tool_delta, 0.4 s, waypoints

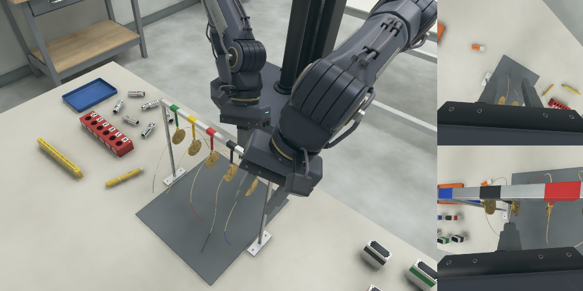R 59 564 519, 0 88 -48, -80 29 53, 0. L 60 451 309, -33 94 -5, -91 -30 27, 42. Base. Camera 1654, 0 72 70, 100 0 0

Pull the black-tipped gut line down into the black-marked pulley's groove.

R443512530489506501500 L500500500 B500500500
